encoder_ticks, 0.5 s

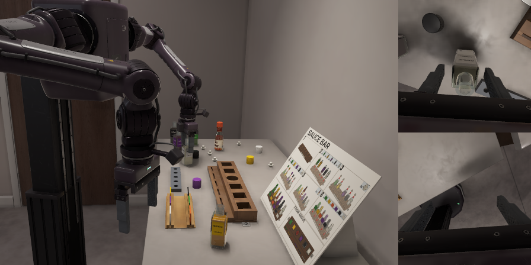R joints 116 93 -132 126 -77 -10 -47, 310 -371 1056, 0 0 -100, -19 -98 0, 110. L joints 68 92 -110 116 -51 -16 -39, 271 408 947, 0 0 -100, 55 -83 0, 68. Torso joints 916. Base. Camera 529 -1023 1432, -14 95 -27, 99 15 3
3365,3105,545,3481,1169,1929,1518,110,2817,3095,802,3367,1470,1862,1609,68,916,0,0,2048

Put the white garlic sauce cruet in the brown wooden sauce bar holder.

3365,3105,545,3481,1169,1929,1518,110,2816,3095,802,3368,1470,1862,1610,31,916,0,0,2048
